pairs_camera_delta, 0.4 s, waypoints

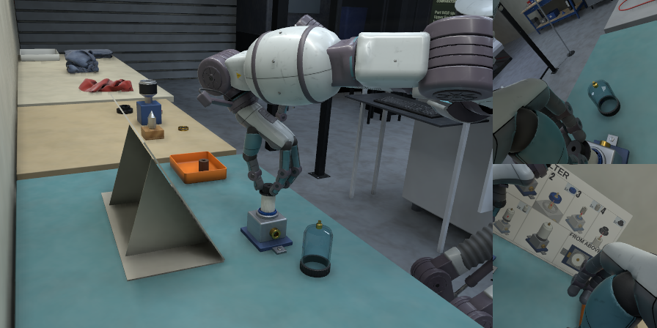R 51 -109 1178, -4 94 34, -95 7 -31, 47, tips 22 25 153, 34 92 155, 9 91 155. L 48 41 948, -3 94 34, -94 -14 30, 17, tips 22 -38 153, 34 -74 155, 8 -76 153. Camera 1293, 4 -94 -34

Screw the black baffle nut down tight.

R: position x=+0 y=+0 z=+0 grip=+1 thumb thumb_x=+0 thumb_y=+0 thumb_z=+0 index index_x=+0 index_y=+0 index_z=+0 middle middle_x=+0 middle_y=+0 middle_z=+0 | L: position x=+1 y=+0 z=+0 rotation rx=+0.0 ry=-0.1 rz=+0.2 grip=+3 thumb thumb_x=+0 thumb_y=+2 thumb_z=-1 index index_x=+0 index_y=-2 index_z=+0 middle middle_x=+0 middle_y=-2 middle_z=+0
